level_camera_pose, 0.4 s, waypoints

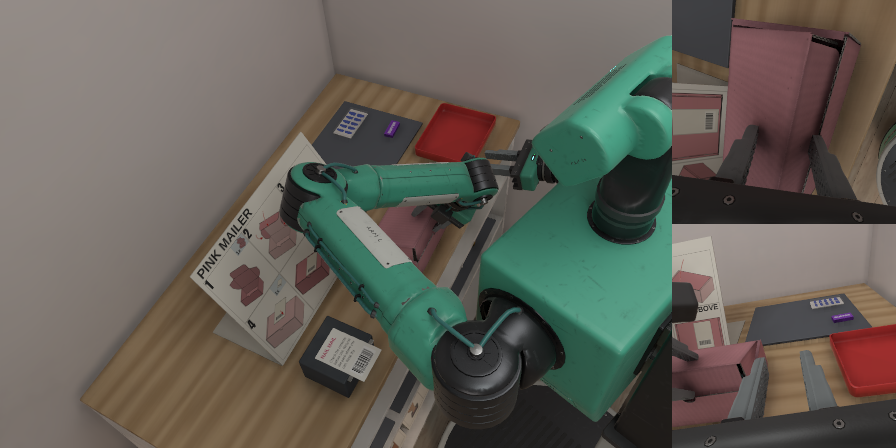R 197 1071 971, -86 24 45, 46 -1 89, 31. L 51 1131 868, -46 85 25, 75 52 -40, 49. Base. Camera 1232, -11 79 61, 99 14 0
R549768493414524545546499589031 L513783467454585525575552460049 B500500500

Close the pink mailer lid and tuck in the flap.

L514783466475596514584529455062
